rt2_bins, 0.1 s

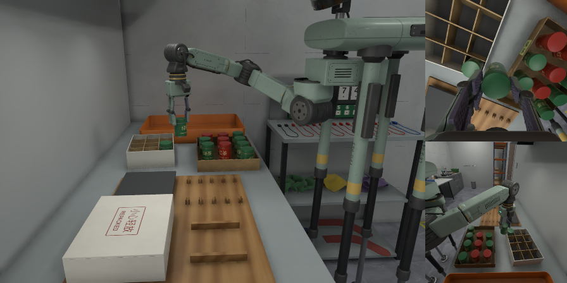R 702 -92 173, -1 0 -100, -88 -47 1, 47. Base. Camera 620 1063 440, -4 -95 -30, -100 4 -1

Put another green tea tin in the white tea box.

0 142 122 127 128 128 128 164 128 128 128
